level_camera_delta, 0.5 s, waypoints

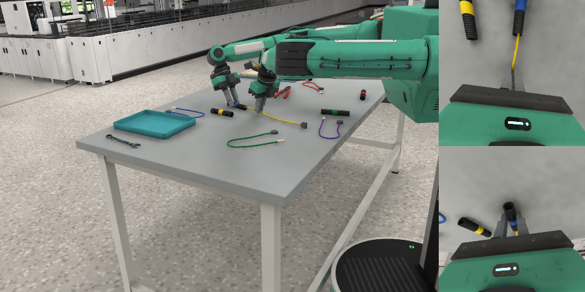R 34 448 1501, 30 89 -35, 77 0 64, 20. L 125 441 1387, -20 94 29, 80 -2 60, 4. Base. Camera 466, -2 39 92, 100 6 0

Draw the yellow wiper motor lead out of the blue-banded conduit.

R500503500501499501480 L501500498504499494496 B500500500
